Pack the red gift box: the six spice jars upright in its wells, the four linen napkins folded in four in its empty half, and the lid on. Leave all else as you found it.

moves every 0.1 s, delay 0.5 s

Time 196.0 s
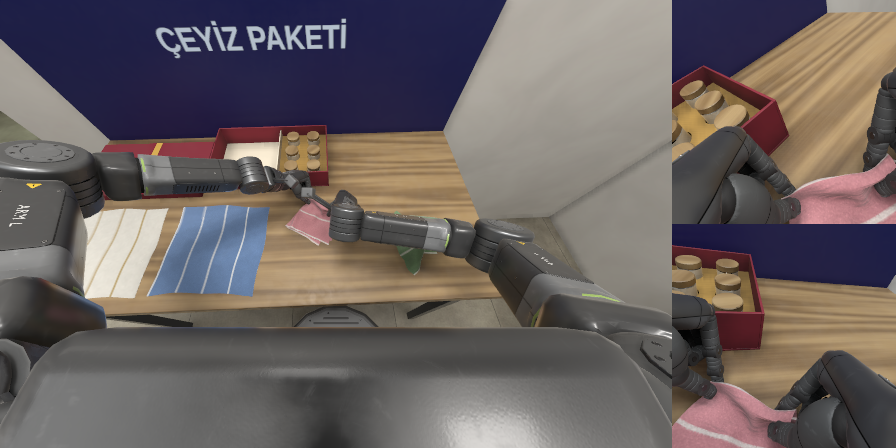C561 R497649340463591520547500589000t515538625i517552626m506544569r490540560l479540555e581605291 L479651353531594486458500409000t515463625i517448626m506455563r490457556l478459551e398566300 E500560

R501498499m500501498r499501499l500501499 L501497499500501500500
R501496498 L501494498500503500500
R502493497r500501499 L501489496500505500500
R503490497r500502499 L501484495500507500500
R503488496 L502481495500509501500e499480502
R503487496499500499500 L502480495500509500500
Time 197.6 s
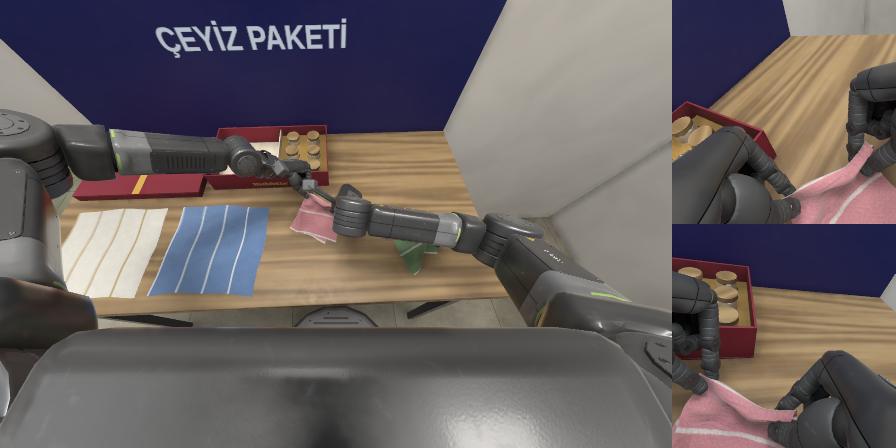C561 R500639337464592518544500590000t515538625i517552626m506545563r490543556l478542551e584602292 L481637348528594480441500419000t515463625i517448626m506455563r490457556l478459551e396554300 E500560

R510482495500488498500 L507480486500492501500
R508484496500488498500 L506483487500491501500
R507486497500488499500 L506486487500490500500
R506487497500488499500 L506486488500490500500
R507487497500488498500 L506486488500490500500
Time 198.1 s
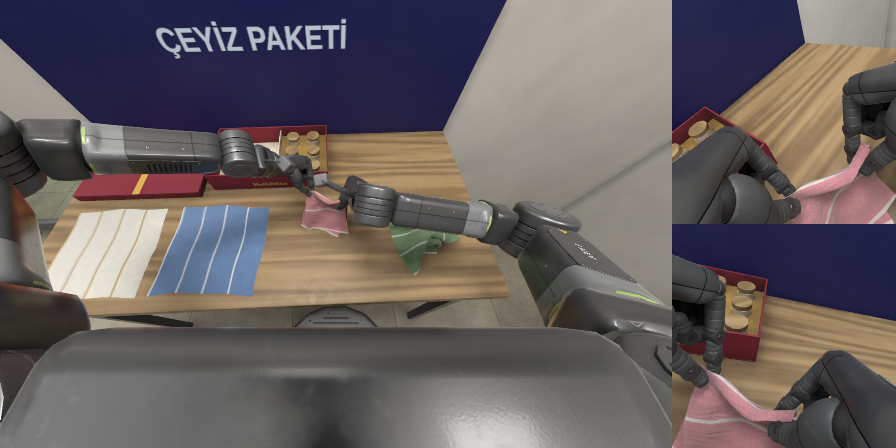C561 R504630334464593509525500597000t515538625i517552626m506545563r490543556l478542551e593594293 L483626342529594484452501412000t515463625i517448626m506455563r490457556l478459551e392551296 E500560

R507487497500489498500e514483499 L506486487500489501500e505496504
R507486497500489499500 L506487487500489501500
R507487497500489499500 L506486487500490501500
R506489497500489499500 L505488489500491500500
R505491498500492499500 L504490491500493500500
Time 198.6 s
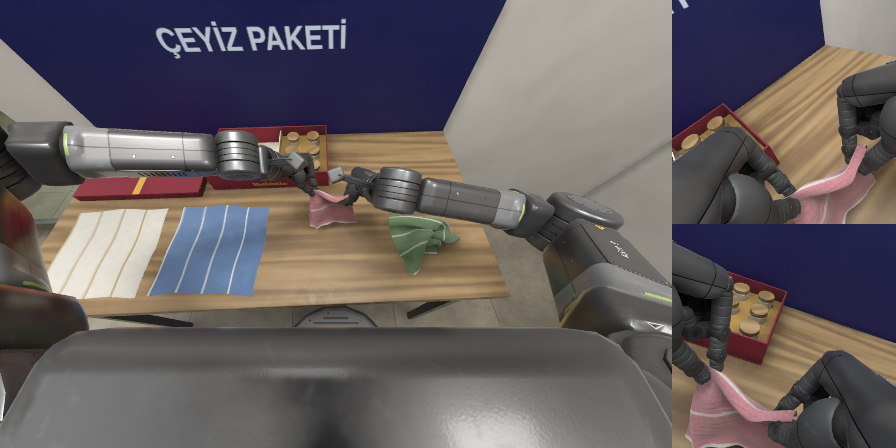C561 R508622332466594501503500600000t514538625i517552626m506545563r490543556l478542551e603586292 L487617336531595490468500405000t515463625i517448626m506455563r490457556l478459551e391552296 E500560

R503494498500495499500 L503494494500495500500
hold
hold
hold
hold
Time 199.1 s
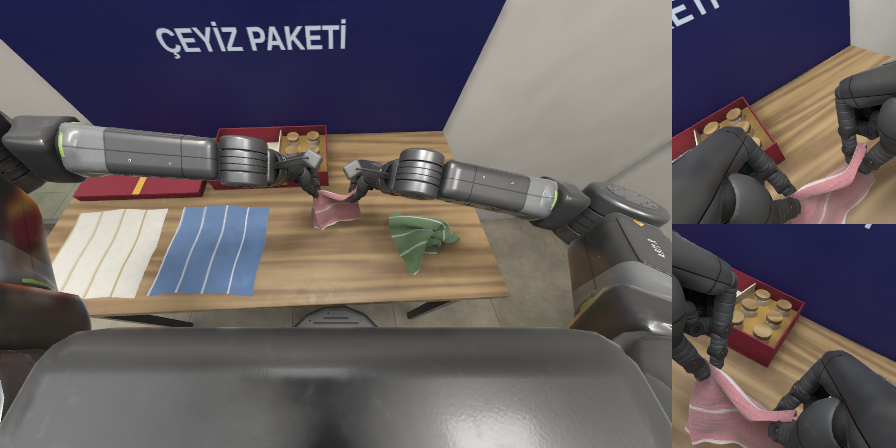C561 R511616331468595496485500599000t514538625i517552626m506545563r490543556l478542551e608580291 L489611331531595495484500401000t515463625i517448626m506455563r490457556l478459551e393550298 E500560

R500499499
hold
hold
hold
hold
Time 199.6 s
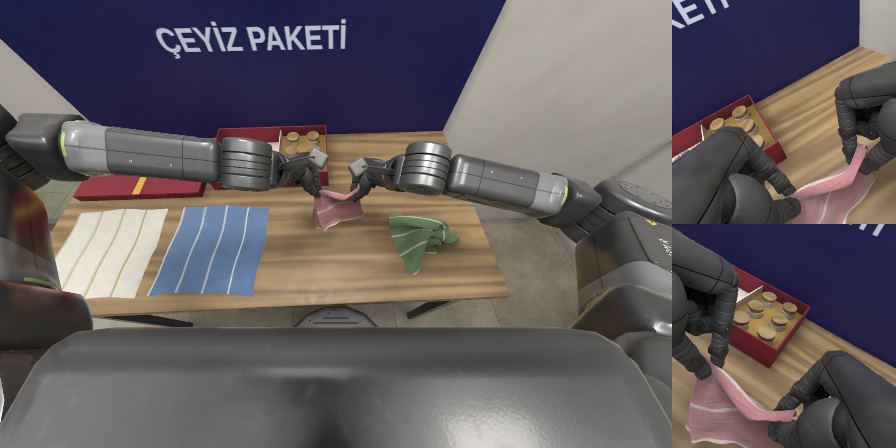C561 R512615330470595494481500598000t514538625i517552626m506545563r490543556l478542551e609578291 L490610330531595496489500401000t515463625i517448626m506455563r490457556l478459551e394550299 E500560

hold
B501503500
B503510500
B507521500
L496499500 B510533500
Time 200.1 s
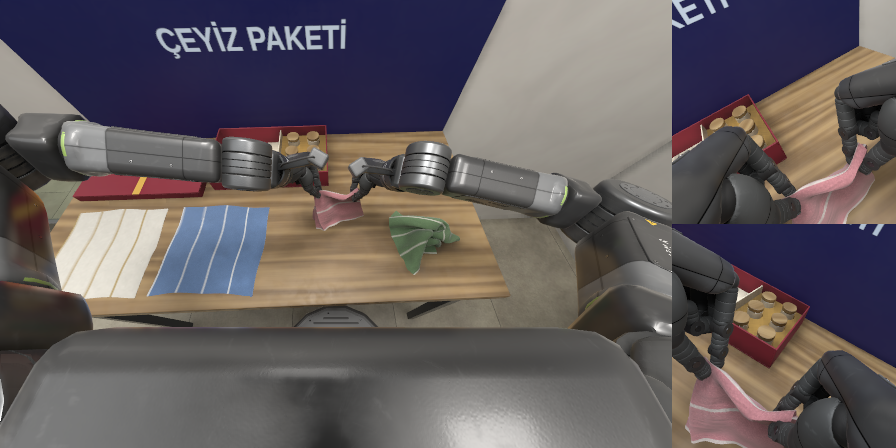C561 R512615330470595494481500598000t514538625i517552626m506545563r490543556l478542551e609578291 L490610330531595496489500401000t515463625i517448626m506455563r490457556l478459551e394550299 E500560

B513543500
B516550500
B518557500
B519561500
B520564500
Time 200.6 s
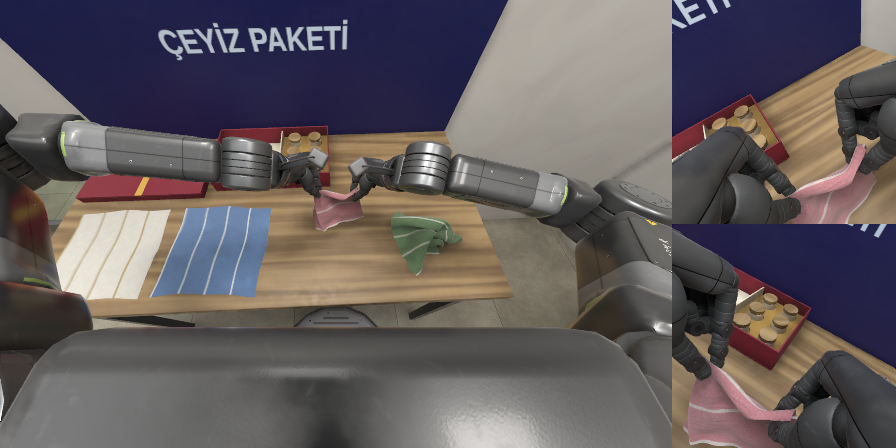C561 R512615331469595494481500598000t514538625i517552626m506545563r490543556l478542551e607578291 L489610330531595497488500401000t515463625i517448626m506455563r490457556l478459551e392550299 E500560

B520564500
B520564500
B519562500
B518557500
B516550500
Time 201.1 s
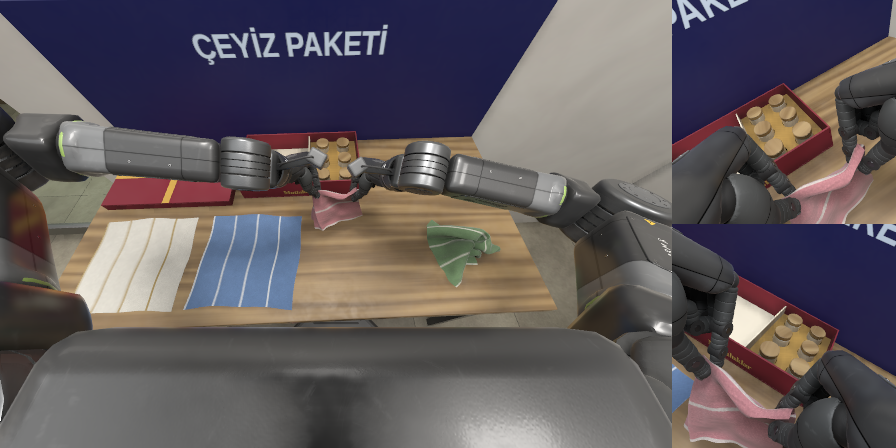C561 R512615330469595494481500598000t514538625i517552626m506545563r490543556l478542551e608578291 L490610330531595496489500401000t515463625i517448626m506455563r490457556l478459551e394550298 E500560

B513542500
B510532500
B507521500
B504511500
hold
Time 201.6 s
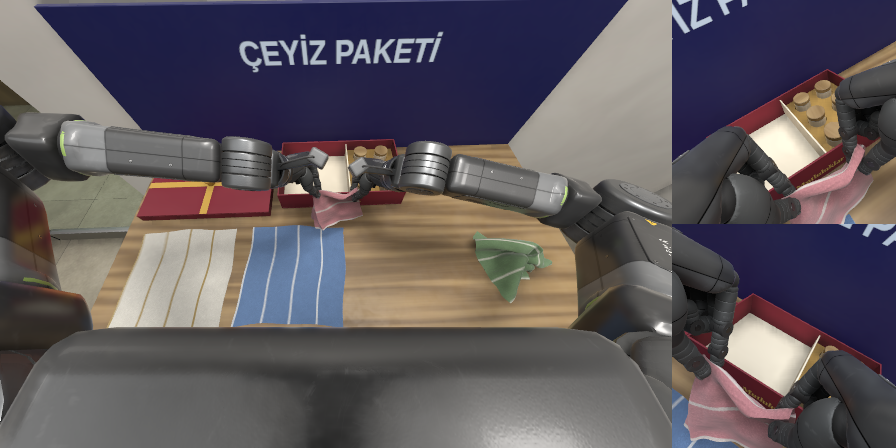C561 R513615330470595494481500598000t514538625i517552626m506545563r490543556l478542551e607578291 L490610330531595496488500401000t515463625i517448626m506455563r490457556l478459551e393550299 E500560

hold
hold
hold
hold
hold
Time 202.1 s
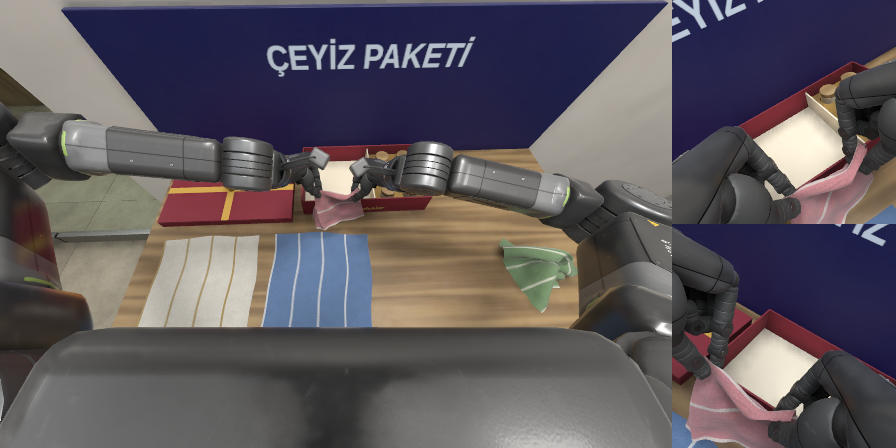C561 R513615330470595494481500598000t514538625i517552626m506545563r490543556l478542551e611578290 L491610329531595496488500401000t515463625i517448626m506455563r490457556l478459551e396550299 E500560

hold
hold
R501501504 L501501504
R502503510 L501503511
R502505518500500499500 L501506520500500501500
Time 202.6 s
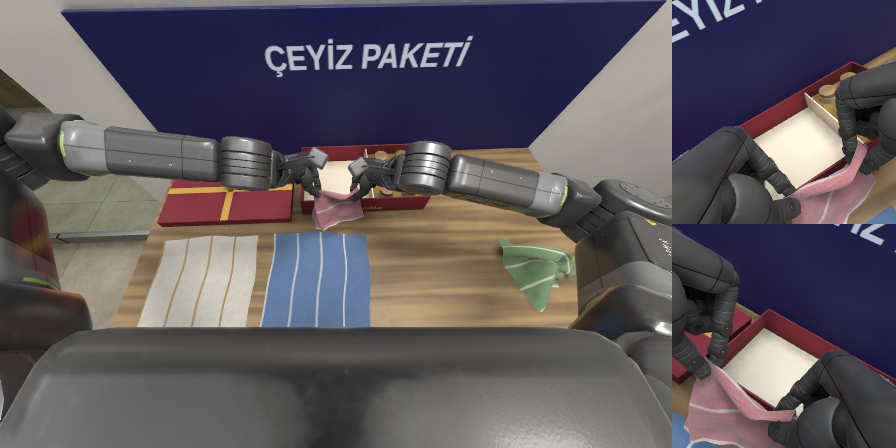C561 R512615330470595494481500598000t514538625i517552626m506545563r490543556l478542551e609578291 L490610330531595496488500401000t515463625i517448626m506455563r490457556l478459551e394550299 E500560

R503507524 L502507525
R503508527 L502509528500500501500
R504509526501499499500 L502509528e510502507
R503509524 L501510526501500501500e510500507
R503510522 L500511525e509503506
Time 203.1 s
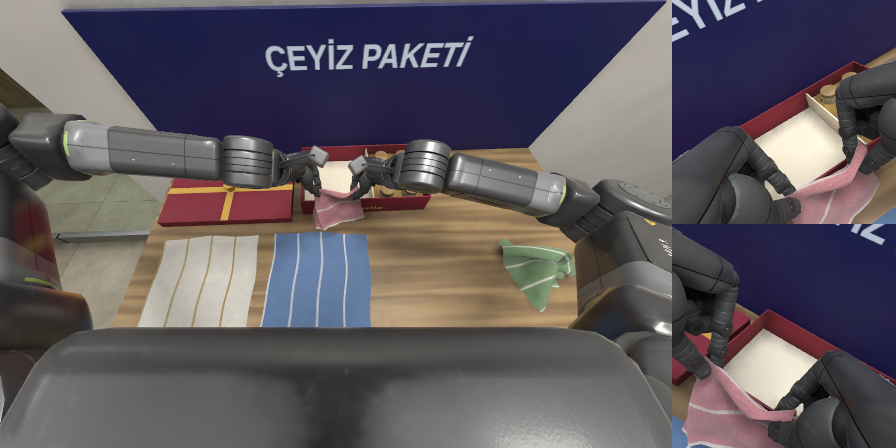C561 R512616333469595494481500598000t514538625i517552626m506545563r490543556l478542551e609578291 L490611332531595496489500401000t515463625i517448626m506455563r490457556l478459551e394550299 E500560

R502510519 L500512522
R501511517 L500513520
R500512516 L500514519
R500512515 L499515518
R500512514 L499515518
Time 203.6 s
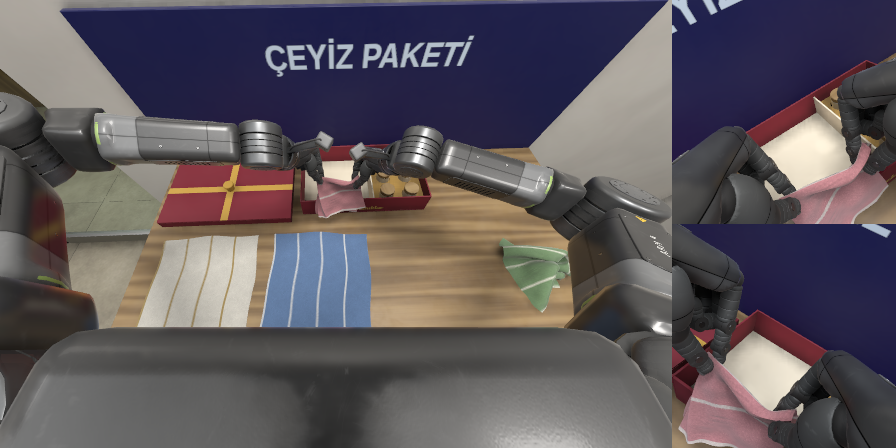C561 R514620345471596494480500598000t514538625i517552626m506545563r490543556l478542551e606579293 L491615345529596496488500401000t515463625i517448626m506455563r490457556l478459551e399551302 E500560

R500512514 L500515517
R500512514 L499514517
R500512514 L499514516
R500512513e492501505 L499514516e510505505
R500511513 L499513514
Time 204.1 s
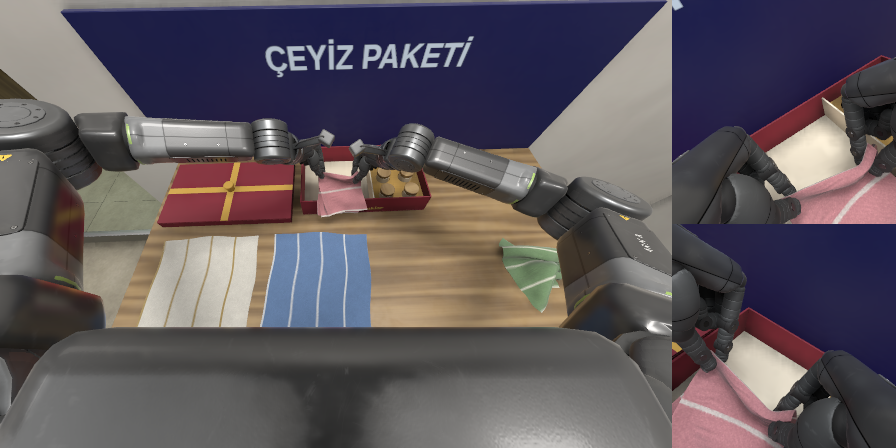C561 R515627355471596494480500598000t514538625i517552626m506545563r490543556l478542551e602581294 L491624357529596496488500401000t515463625i517448626m506455563r490457556l478459551e404557305 E500560

R501510513 L500512513
R500511511 L500513512
R500511511 L500513513
R500511512 L500513513
R500510513 L499512513
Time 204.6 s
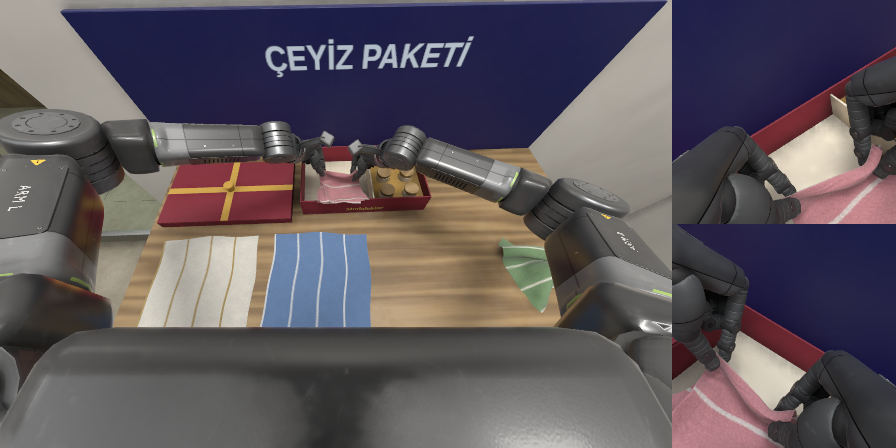C561 R514633362471596494480500598000t514538625i517552626m506545563r490543556l478542551e599583296 L491631365529596496488500401000t515463625i517448626m506455563r490457556l478459551e407560306 E500560

R500510512 L499511513
R500508512 L499509513
R500506512 L499508512
R500505512 L499507512
R500504512 L499506512
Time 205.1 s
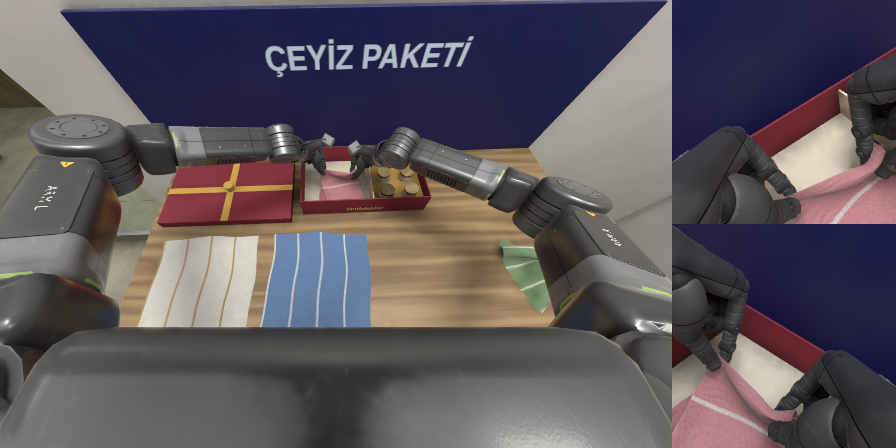C561 R514639368471596494480500598000t514538625i517552626m506545563r490543556l478542551e595584298 L491638372529596497488500401000t515463625i517448626m506455563r490457556l478459551e412563308 E500560

R500505512 L500505512e512501504
R500504512 L500505512
R500504509 L500503510
R500502507 L499502507
hold
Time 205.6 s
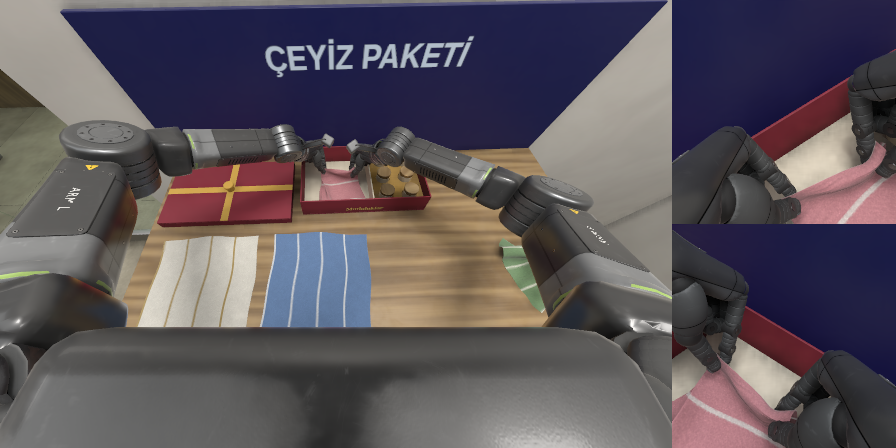C561 R514644375471596494480500598000t514538625i517552626m506545563r490543556l478542551e590586300 L491644379529596496488500401000t515463625i517448626m506455563r490457556l478459551e417567310 E500560

hold
hold
Rt503523491 L500499499
Rt502517493i502485493m500500502r500499502l501499501 Lt502483493i503516493m500500502r500501502l500500501
Rt501503497i499500498m500500506r500497503l501498505 Lt501496497i500499499m500501506r500503504l501501505
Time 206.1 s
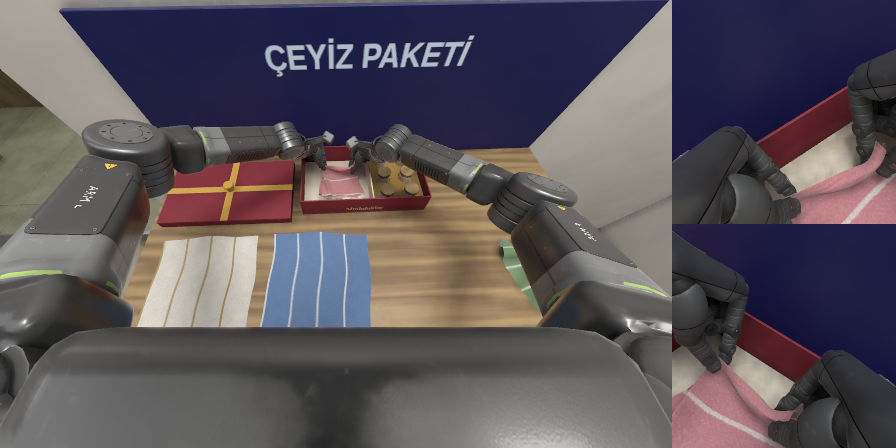C561 R514646380471596494480500598000t514538625i517552626m506545563r490543556l478542551e586586301 L491646384529596496488500401000t515463625i517448626m506455563r490457556l478459551e422567311 E500560

Rt501492499i498513500m500499510r500498508 Lt500507499i498488500m500501510r500502508
Rt501489500r500499505 Lt500510500i498487500m500501509r500501505l501502507
Rt501489501i499512500r500500503 Lt500511500i499488499l500501504
Rt500495501i499505500m500500502r500500502l500500502 Lt500505500i500495499r500500502
Rt500499500i500501500 Lt500501500i500499500r500500502l500500501
Rr500500502 Lr500500502
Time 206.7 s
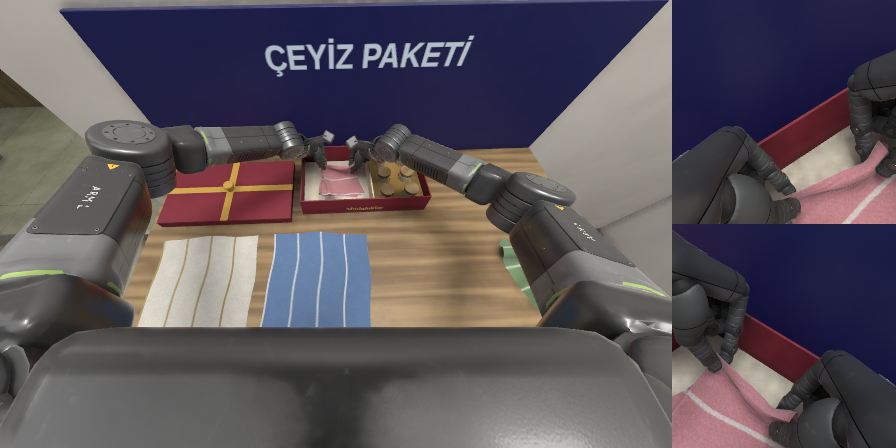C561 R514646381471596495480500598000t514538624i516553626m506545565r490541558l479541553e586586302 L491646385529596497488500401000t515463625i516447626m506456565r490458558l478459552e423568311 E500560

Rr500500502l500500502 Lt500499500r500500502
hold
hold
Rl501499501
hold
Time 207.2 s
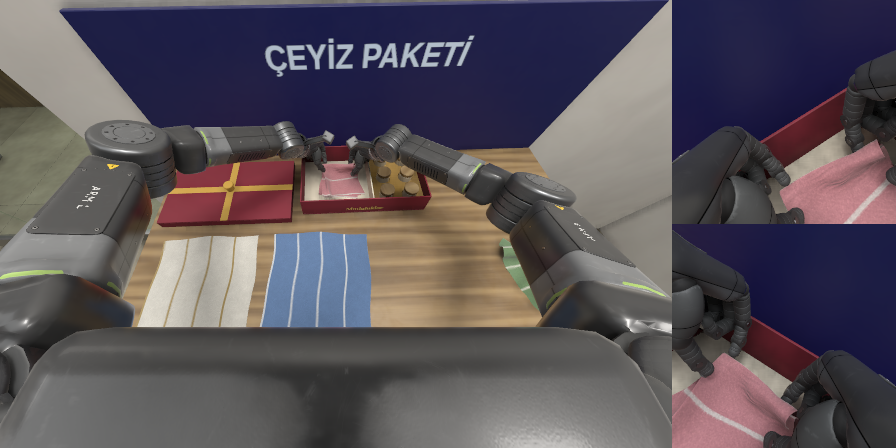C561 R514646381471596494480500598012t515528625i515566625m506544574r490540564l478540557e586586302 L491646385529596497488500401012t515473624i515434625m506457574r490460564l479461559e423568311 E500560

hold
R500498501 L500497499
R500497502 L500495499
R500495504 L500492499
R499494506 L500490498
R500493507 L500489498
R500492507 L499489499
R500490506 L499488498
R500487505 L499485498
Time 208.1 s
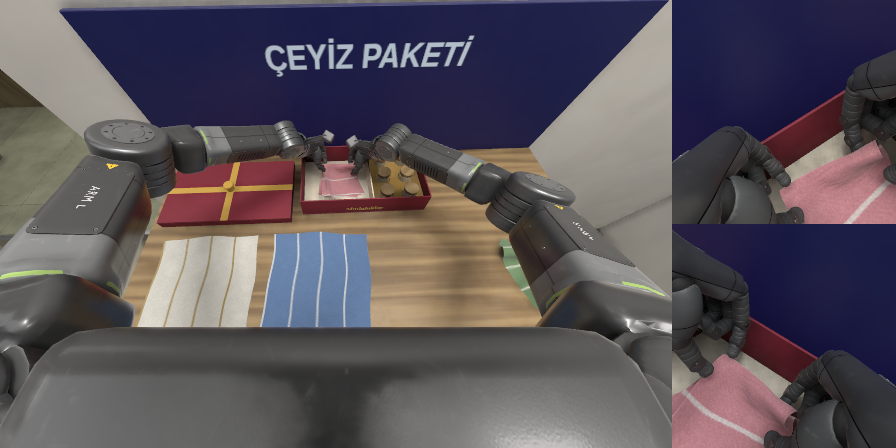C561 R515646381471596494480500598011t515528624i515566626m506544574r490540566l479539560e585586302 L491646385529596497488500401011t515472624i515434625m506457574r490460566l479461559e422567311 E500560

R501485503e500490504 L498482497
R502483501 L497479497
R503481498 L496478496e494484500
R503479494 L496478495e492485499
R504477491 L494480488500503502500e488487497
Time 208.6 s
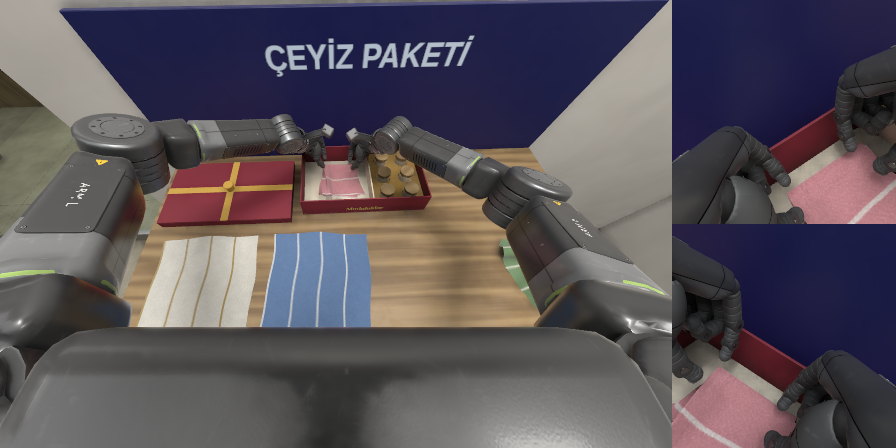C561 R515643385471596494480500598011t515528624i515566626m506544574r490540566l479539560e583584303 L491641385529596497488500401011t515472624i515434625m506457574r490460566l479461559e421565311 E500560

R506477488 L491482480500506503500e482487494
R508478480500497498500 L489483474501509504500e478484491
R511480473501494496500 L488486471501510505500e478485490
R513482467502491494500 L489487469501511505500e480486490
R514485464502490494500 L489488469501511505500
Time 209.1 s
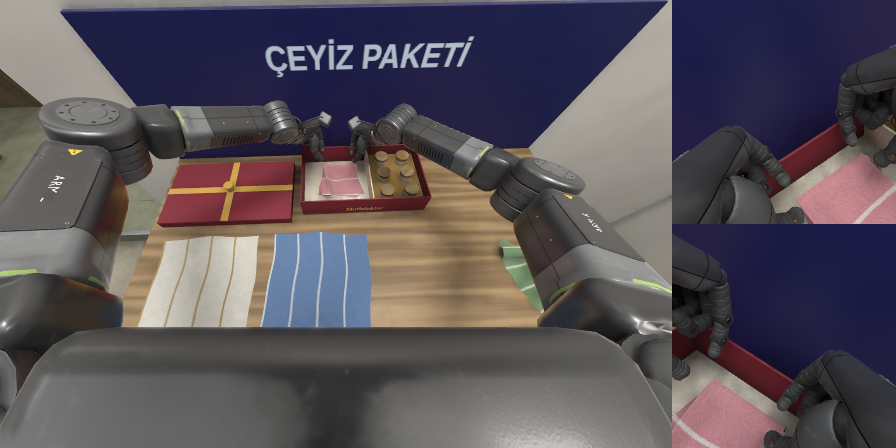C561 R515635385471596495480499598011t515528624i515566626m506544574r490540566l479539560e586580304 L489631384529596497488500401011t515472624i515434625m506457574r490460566l479461559e417558310 E500560

R515485463501489494500 L488487469501510505500
R515486464501489494500 L488488470501510505500
R512487470501491495500 L490490475501509504500
R509491477501493496500 L493492481501507503500
R505495487 L496495489
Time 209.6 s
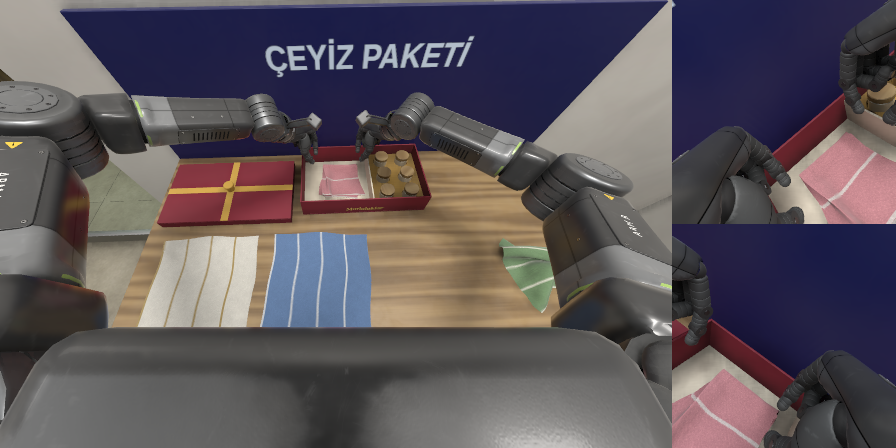C561 R520625375476597495473499596011t515528624i515566626m506544574r490540566l479539560e597575301 L484624372522598495474501403011t515472624i515434625m506457574r490460566l479461559e406551306 E500560

hold
hold
R500499500500500499500
hold
hold
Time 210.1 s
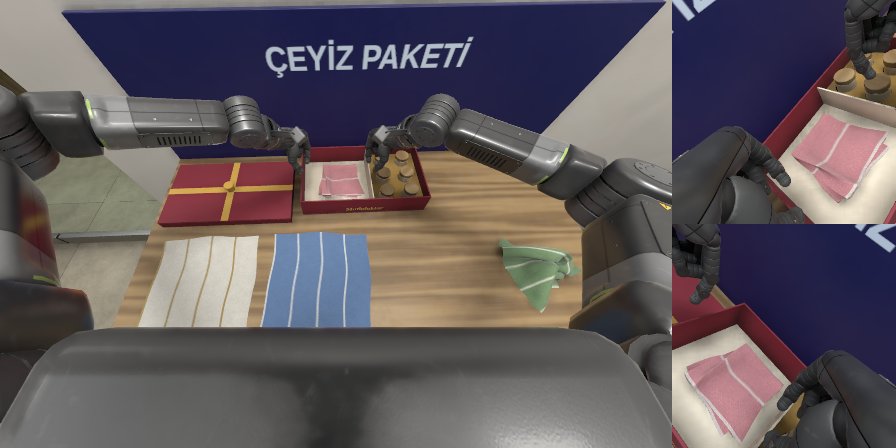C561 R527619360486599494458499591011t515528624i515566626m506544574r490540566l479539560e608571294 L478619359513599495459501409011t515472624i515434625m506457574r490460566l479461559e397547301 E500560

R499499498 B496500500
B485500500
B469501500
B455501500
B448502500
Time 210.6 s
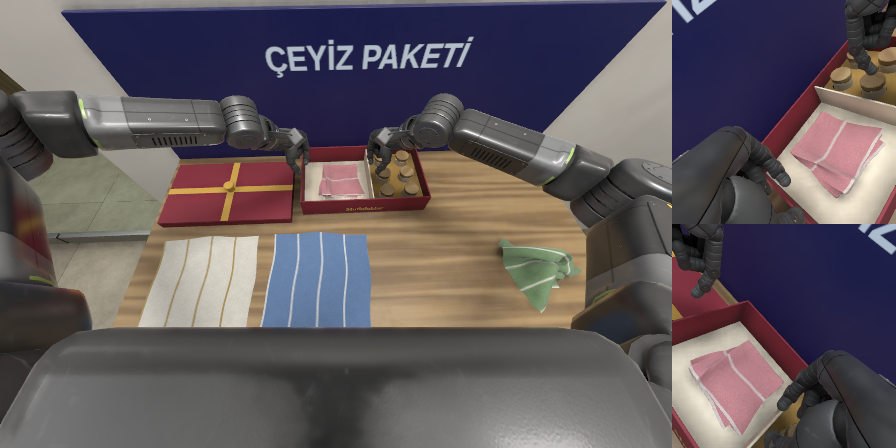C561 R528619358488599494457500590011t515528624i515566626m506544574r490540566l479539560e609570293 L478619358513599494459500409011t515472624i515434625m506457574r490460566l479461559e396546300 E500560

B451501500
B461501500
B479501500
hold
hold
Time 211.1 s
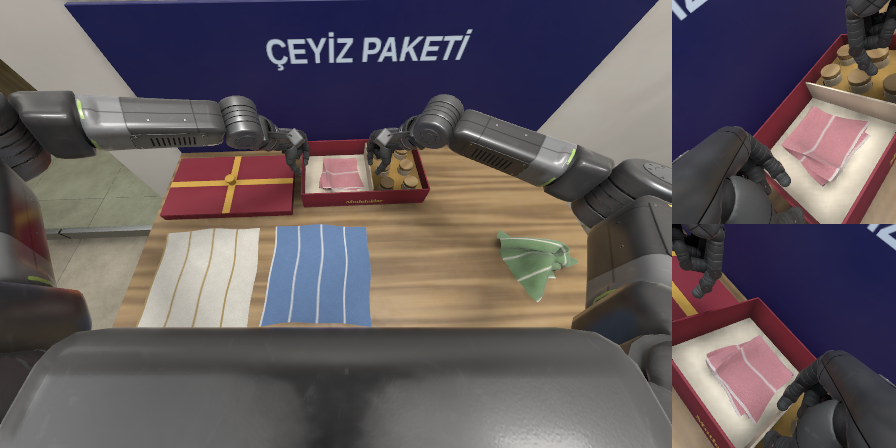C561 R528619356488599494457500590011t515528624i515566626m506544574r490540566l479539560e609570290 L477619356513599494459500409011t515472624i515434625m506457574r490460566l479461559e396546297 E500560

hold
hold
hold
hold
hold
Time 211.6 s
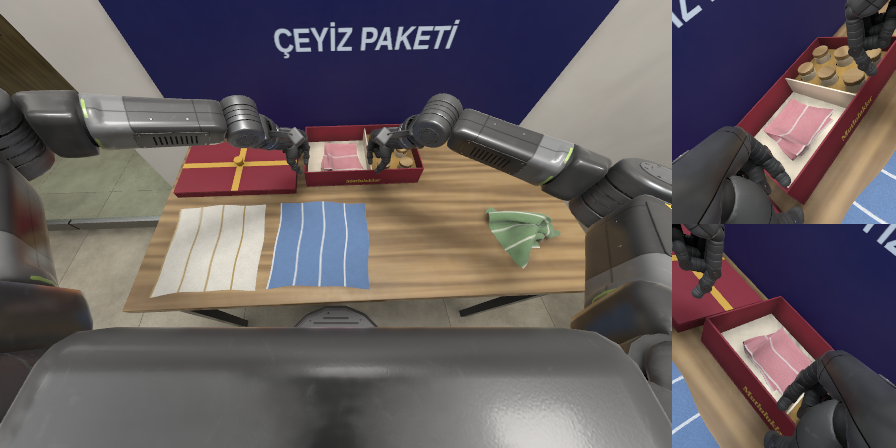C561 R528619360488599495457500590011t515528624i515566626m506544574r490540566l479539560e608571296 L478619359513599495459501409011t515472624i515434625m506457574r490460566l479461559e397546302 E500560

hold
hold
hold
R497500490501497499500t500496500i500503500 L501500497501503500500t500504500i500496500
R495502480501493499500t500493500i500507500 L502502496501507501500t500507500i500493500
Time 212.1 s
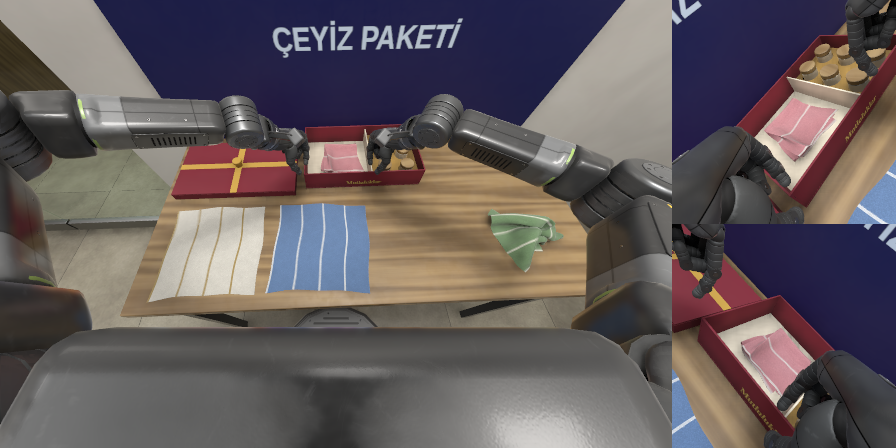C561 R528619358488599494457500590011t515528624i515566626m506544574r490540566l479539560e609571294 L478619358513599495459500409011t515472624i515434625m506457574r490460566l479461559e396546300 E500560

R491505468502489498500 L504505495502511502500i500494500
R489506462502486498500 L505507495502515502500
R487507458502484497500 L506508494502516502500
R487507457502483497500 L506508494502517502500
R487507456503483497500 L506508494502517502500
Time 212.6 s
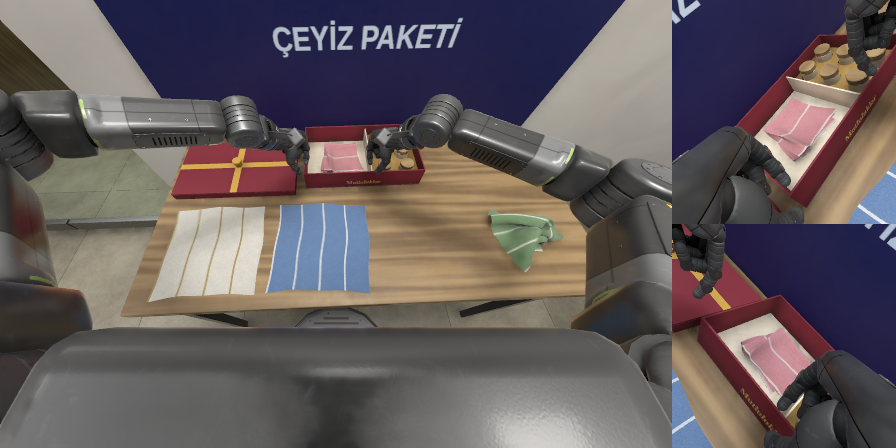C561 R527619357488599494456500590012t515527624i515566626m506544574r490540566l479539560e609571293 L478619358513599495458500409012t515473624i515434625m506457574r490460566l479461559e396546300 E500560

R487507456503483498500e504501495 L505508494503517502500e505501504
R487508456502484498500 L505509494503516502500
R486508457502484497500 L505508494502516502500
R484509458502483497500 L506509494502517502500
R482508461502483498500 L506508494502517502500
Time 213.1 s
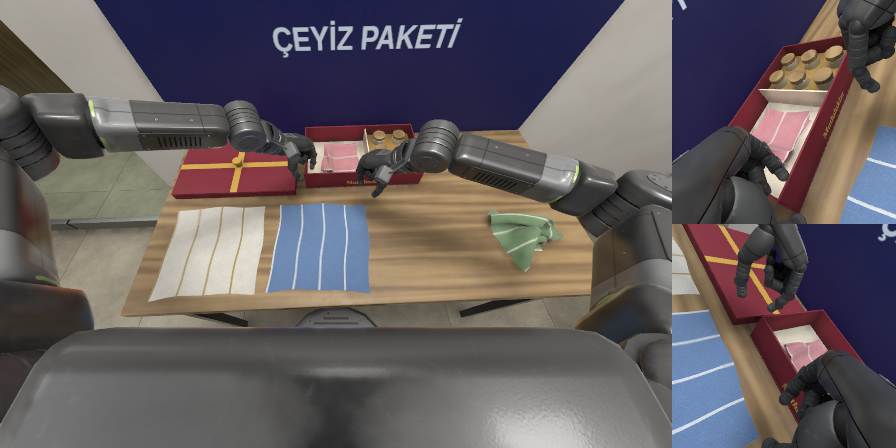C561 R522623340494600496436499577022t515522624i515572626m506544574r490540566l479539560e612573290 L480623356508600495437501422022t515479624i515428626m506457574r490460566l479461559e398547301 E500560

R479510464501484499500 L506509494502517502500
R476512466500484500500 L505508494502517502500
R473512470500484500500 L506510493502517501500
R472512471500484500500 L506512493502517501500
R472513472500485500500e475510515 L507513493501517500500
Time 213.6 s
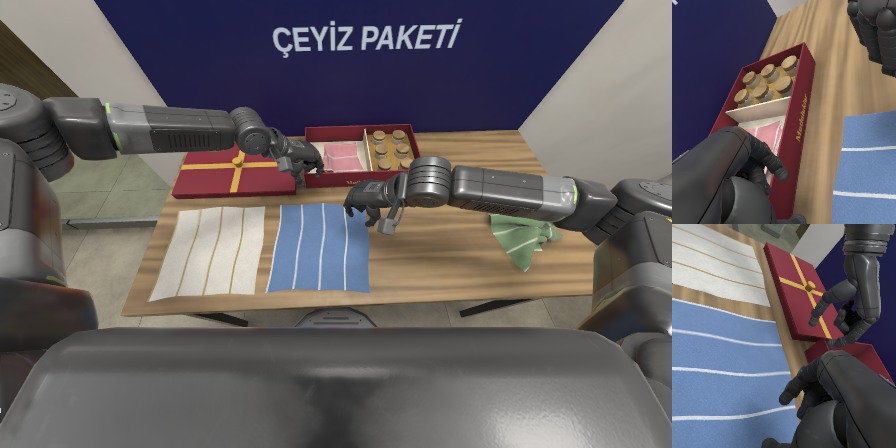C561 R515627318499600499417499555022t515521624i515572626m506544574r490540566l479539560e613575288 L483628354503600497417501444022t515479624i515428626m506457574r490460566l479461559e400549303 E500560

R472513471499485500500 L508513493500517500500
R472513472500484500500 L508514493500517500500e511516504
R474514473500485500500 L507515494501516500500
R480517479500488500500 L506517495501513500500
R487519486500493500500 L505518495500510500500
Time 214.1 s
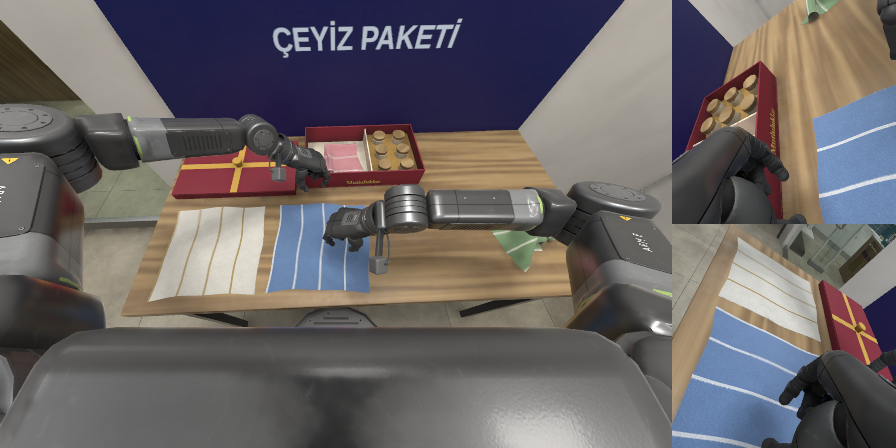C561 R503633302500600501405500530022t515521624i515572626m506544574r490540566l479539560e605581293 L486633351500600500405500470022t515479624i515428625m506457574r490460566l479461559e402557304 E500560

R494520493 L503518497
R498520497 L501519498
R500517499 L501516499
R501512499 L501511499
R501506499 L500506499
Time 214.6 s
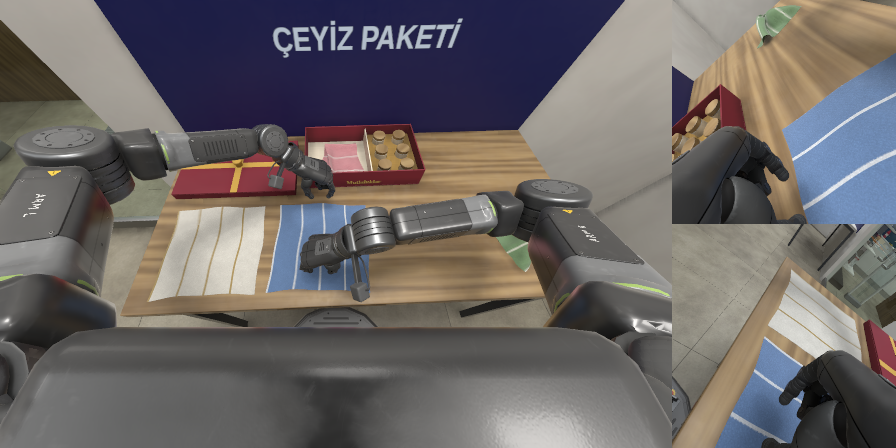C561 R490641289501600500400500505022t515521624i515572626m506544574r490540566l479539560e591587299 L489641348500600500400500497022t515479624i515428626m506457574r490460566l479461559e408566306 E500560

hold
hold
hold
R500500500 L500500500
R500501500 L500501500
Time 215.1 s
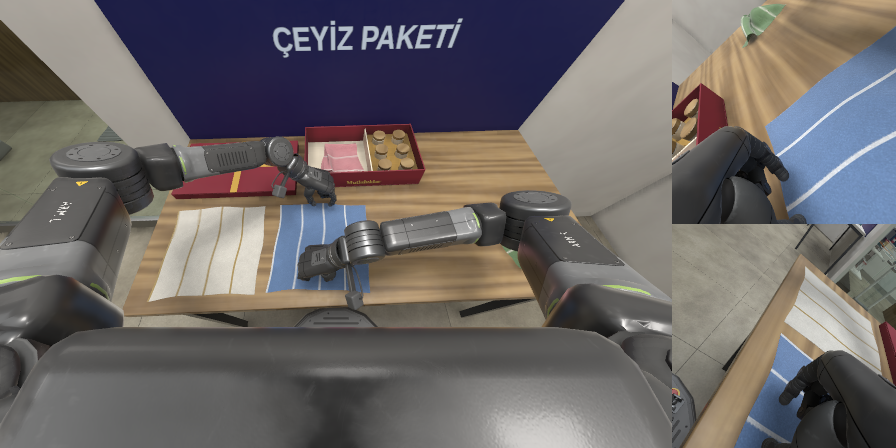C561 R488650288500600500400500502022t515521624i515572626m506544574r490540566l479539560e589592297 L490650347500600500400500502022t515479624i515428626m506457574r490460566l479461559e411572306 E500560

R500503499 L501503499
R500504499 L501504499
R500504499 L500504499
R500504500 L500504500
R500503500 L500503500
R500503499 L500502499
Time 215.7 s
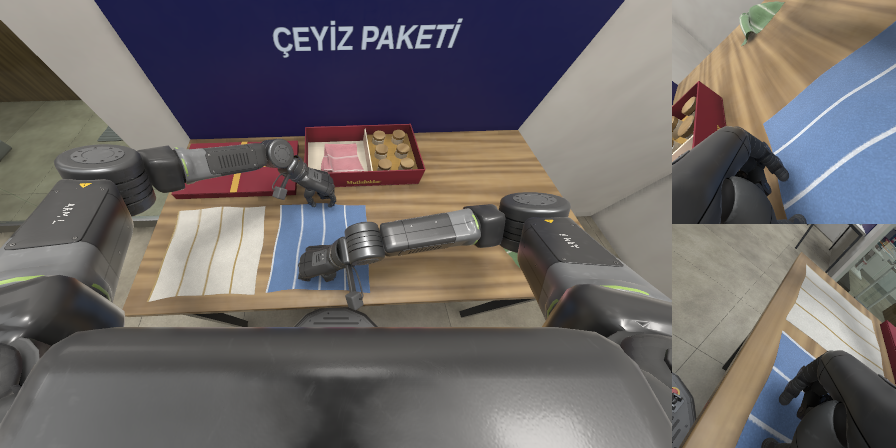C561 R488651288500600500400500502022t515521624i515572626m506544574r490540566l479539560e589592297 L490651347500600500400500502022t515479624i515428626m506457574r490460566l479461559e411573305 E500560

L500500499
L500500499e502497502
R501500499
hold
hold
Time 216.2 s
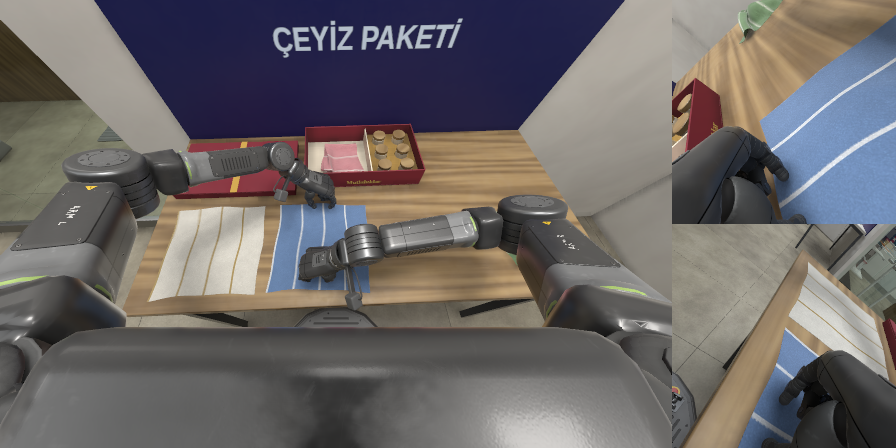C561 R488653288500600500400500503022t515521624i515572626m506544574r490540566l479539560e589593296 L490653348500600500400500502022t515479624i515428625m506457574r490460566l479461559e412575305 E500560

R502500499500499500500t500505500i500495500 L502500499t500495500i500505500
R503500499 L503500499
R504500499i500494500 L503500499i500505500
R504500499t500504500i500494500 L503500499t500496500i500505500
R504500499i500494500 L503500499i500505500
R504500499t500504500i500493499 L503500499t500497500i500505500
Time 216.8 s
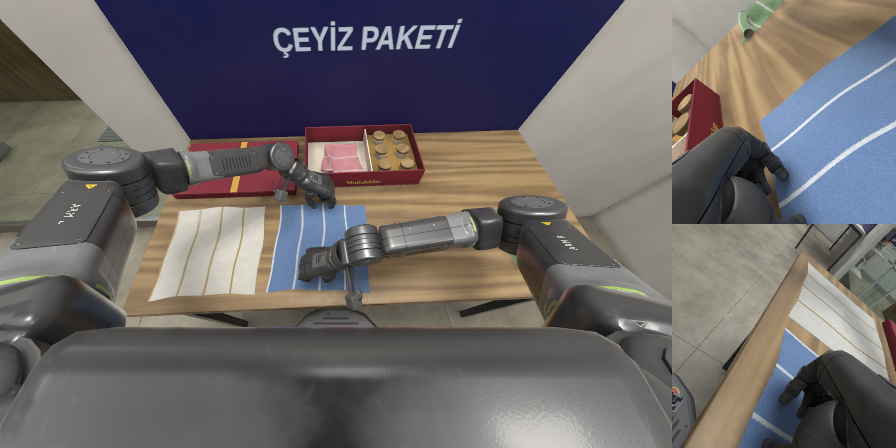C561 R488653288500600500400500502021t515522624i515572625m506544574r490540566l479539560e589593296 L490654348501600500400501502021t515479624i515428625m506457574r490460566l479461559e412574306 E500560

R504500499t500504500i501493499 L503500499t500496500i500506500
R504500499i501494500 L503500499i501506500
R504500499t500503500i500496500 L503500499t500496500i501506500
R504500499t500503500i500496500 L503500499t500496500i501506500
R504500499t500504500i501494500 L503500499t500496500i501506500
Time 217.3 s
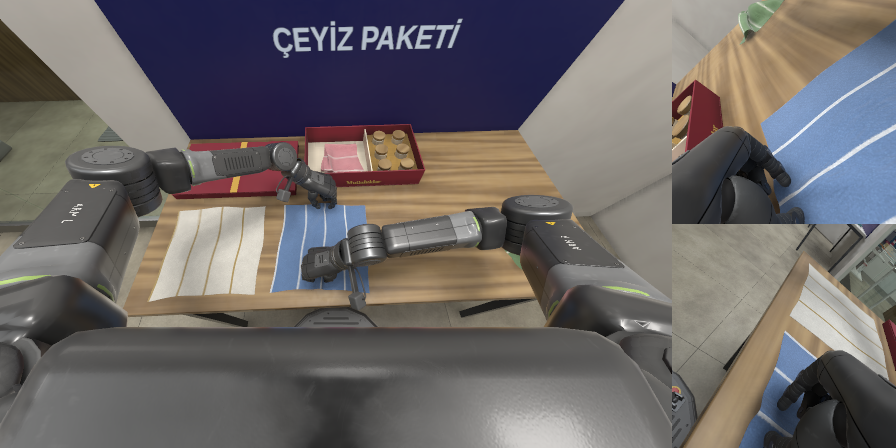C561 R490653288500600500400500502011t515528624i515565626m506544574r490540566l479539560e591593296 L492654348501600500400501502011t515472624i515435626m506457574r490460566l479461559e413574306 E500560

R504500499t500504500 L503500499t500496500i501506500
R504500499t500504500i501494499 L503500499t500496500i501507499
R504500499t500504500i501493499 L503500499t500496500i501507498
Rt500504500 Lt499495500
Rt500504500i501495499 Lt500495500
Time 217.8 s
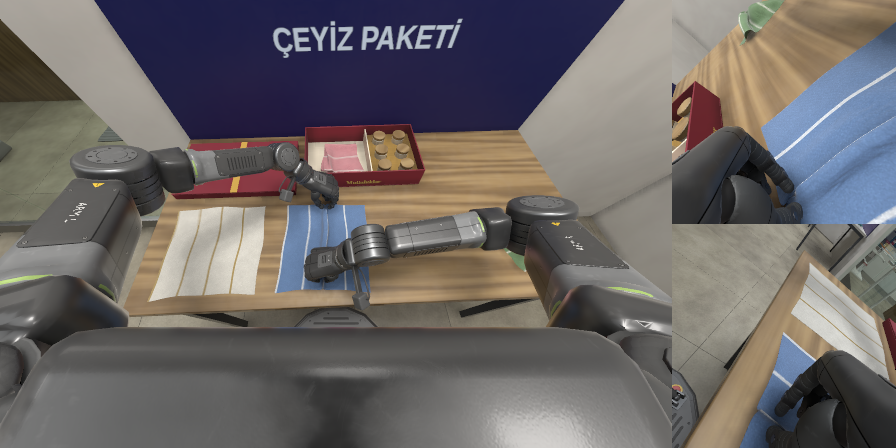C561 R491653288500600500400500502002t515534624i516558626m506544574r490540566l479539560e592592295 L493653348501600500400501502002t515467624i516443626m506457574r490460566l479461559e414574307 E500560

Rt500505500i501494498 Lt500493499
Rt500507500i500498499 Lt500494498i500502499
Rt500506498i500494498 Lt501487495i501510496m500500498r500500498l500500499
Rt501513495i502486495m500500498r500500498l500500498 Lt502480492i503518492m500500497r500500497l501500497
Rt502519491i504478491m500500497r500500497l500500497 Lt503477491i504521491m500500497
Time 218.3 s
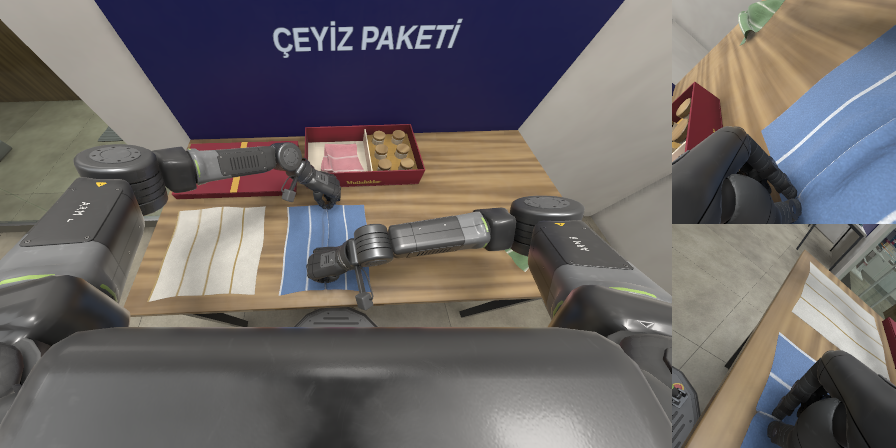C561 R493653288500600500400500502000t515538625i517553626m506544574r490540566l479539560e594592295 L495653348500600500400500502000t515464625i517450625m506457574r490460566l479461559e415574307 E500560

Rt502522491i504477490m500500497r500500497 Lm500500497r500500497l501499497
Rm500500497r500500497l501500497 Lm500500497r500500497
Rt502523491m500500497r500500497 Lt504479492m500500497l500500498
Rm500500497r500500497l501501498 L500499499m500500497r500500497l500500498
Rm500500497r500500497l500500498 Lt505481493i504519491m500500497l500500498
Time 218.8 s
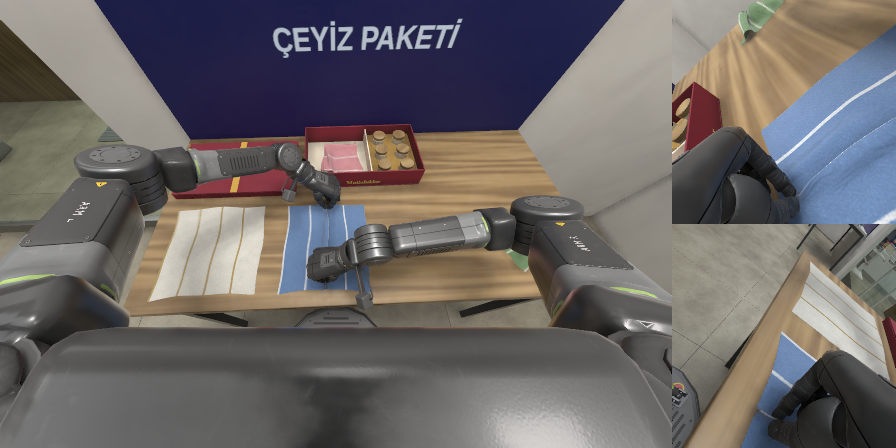C561 R493653288500600500400500502000t515539625i516552626m506544573r490540565l479539559e594592295 L495654348500600500400500502000t514461624i517449625m506457572r490460564l479461557e415574307 E500560

Rm500500497l500500498 Lm500500497r500499497l500499498
Rm500500497r500501497l500500498 Lm500500497l500499498
Rm500500497l500501498 Lt507480492r500499498
R500499499 L500498499m500499498l500499499
R500497499m500501498r499501499l500501499 L500496499r499499499l500499499
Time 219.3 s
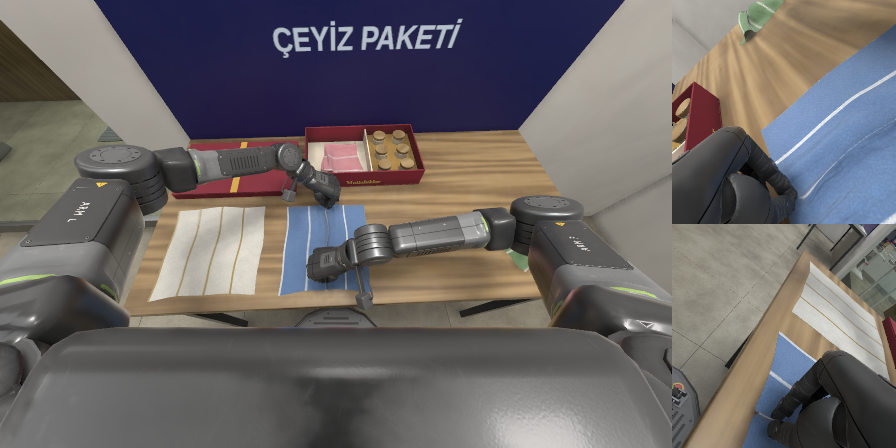C561 R493653288500600500400500502000t515539625i517551626m506544568r490540561l479540555e594592295 L495654347500600500400500502000t511458623i517452625m506457567r490460560l479460554e415575307 E500560

R499493499l500501499 L499493499m500499499
R498489499r499501499 L498489499r500499499
R497486499r500501499l500501499 L498486499r500498499
R497485499r500502499 L498485499
R497484499 L497484500
